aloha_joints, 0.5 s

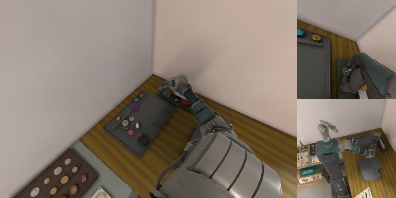R joints 2 45 18 70 43 -51 -3, 475 -600 14, 2 -1 -100, 91 -41 2, 21, tips 17 22 107, 17 72 108, 6 43 74, -10 41 65, -22 40 58. Torso joints 763. Base. Head -46 48. Camera 107 -63 682, 47 -48 -75, -72 -70 0
[0.042, 0.784, 0.309, 1.214, 0.747, -0.894, -0.052, 0.22, 0.017, 0.022, 0.107, 0.017, 0.072, 0.108, 0.006, 0.043, 0.074, -0.010, 0.041, 0.065, -0.022, 0.040, 0.058, 0.763, 0.000, 0.000, 0.000, -0.797, 0.838]

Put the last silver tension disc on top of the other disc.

[0.020, 0.816, 0.337, 1.295, 0.750, -0.965, -0.008, 0.25, 0.017, 0.020, 0.106, 0.016, 0.075, 0.107, 0.006, 0.043, 0.074, -0.010, 0.041, 0.066, -0.021, 0.039, 0.060, 0.763, 0.000, 0.000, 0.000, -0.797, 0.838]
